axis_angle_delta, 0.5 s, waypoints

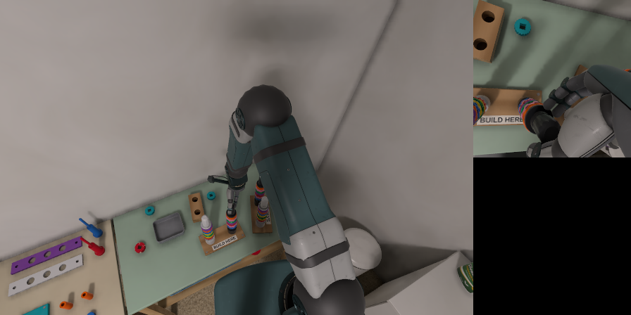R 437 134 235, -57 20 -80, 75 -27 -60, 46, tips 15 16 124, 24 77 125, 7 78 125. Base. Camera 15 164 1083, 62 -8 -78, -12 -99 0

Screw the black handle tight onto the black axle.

position: -0.1 0.2 -0.1; rotation: 0.00 0.00 1.00 67.3; gripper: 4.6; thumb: 0.0 0.0 0.0; index: 0.0 -0.1 0.0; middle: 0.0 0.0 0.0
base: 0.0 0.0 0.0
